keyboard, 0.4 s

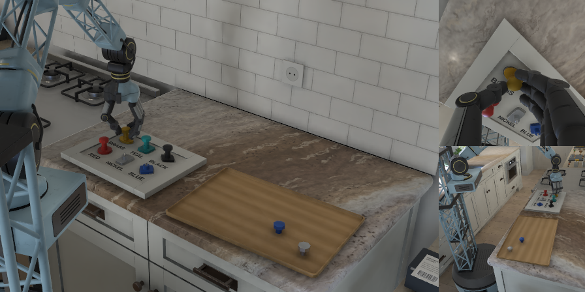R -294 931 1848, 1 100 0, 100 -1 -1, 22, tips 0 -19 174, 30 14 173, 0 26 177, -30 29 178. Camera 1913, 1 47 88, 100 -2 0

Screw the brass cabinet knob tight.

> a4 w6 e41 x15
